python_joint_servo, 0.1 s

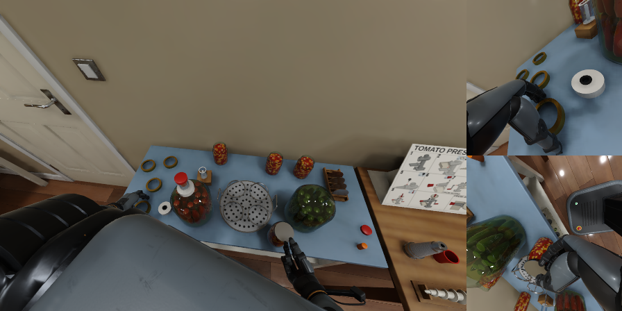R joints 37 68 -122 126 -55 -52 -68, 289 -101 147, 80 59 -11, -9 -6 -99, 16, tips 17 31 123, 25 63 125, 6 63 125, -13 40 66. L joints -47 14 31 89 -106 32 128, 183 524 17, 0 0 -100, -92 -38 0, 90, tips 17 6 124, 28 -100 125, 6 -100 125, -13 -40 67. Torso joints 784. Base. Head 25 53. Camera 117 31 770, 55 25 -80, 42 -91 0
right.servo_j([0.646, 1.190, -2.126, 2.201, -0.962, -0.908, -1.187])
right.gripper.move(0.016)
right.move_thumb(0.017, 0.031, 0.123)
right.move_index(0.025, 0.063, 0.125)
right.move_middle(0.006, 0.063, 0.125)
right.move_ring(-0.013, 0.040, 0.066)
left.servo_j([-0.812, 0.239, 0.541, 1.550, -1.850, 0.566, 2.231])
left.gripper.move(0.090)
left.move_thumb(0.017, 0.006, 0.124)
left.move_index(0.028, -0.100, 0.125)
left.move_middle(0.006, -0.100, 0.125)
left.move_ring(-0.013, -0.040, 0.067)
torso.move(0.784)
base.move(0.000, 0.000, 0.000)
head.move(0.435, 0.926)

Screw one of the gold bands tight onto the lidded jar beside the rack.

right.servo_j([0.652, 1.179, -2.118, 2.198, -0.942, -0.905, -1.197])
right.move_thumb(0.017, 0.030, 0.123)
right.move_middle(0.006, 0.062, 0.125)
left.move_index(0.029, -0.100, 0.125)
left.move_middle(0.006, -0.101, 0.125)
left.move_ring(-0.013, -0.040, 0.066)
